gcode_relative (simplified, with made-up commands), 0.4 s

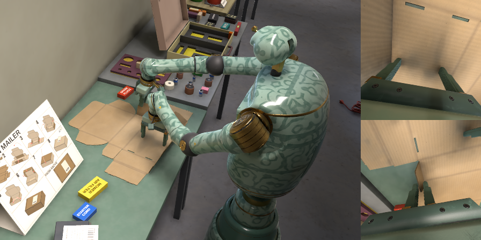R 643 -155 876, 13 -1 -99, 0 100 -1, 14. L 505 -17 815, 0 0 -100, 100 -1 0, 97. Base. Camera -121 1382 2115, 27 -74 -61, -90 -42 11

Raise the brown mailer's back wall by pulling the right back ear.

T1 G91 G1 X-0.1 Y3.1 Z-0.5 A0.1 B-0.3 C0.2 S1.2
T2 G91 G1 X-0.4 Y0.8 Z-5.3 A0.0 B0.0 C0.0 S97.6
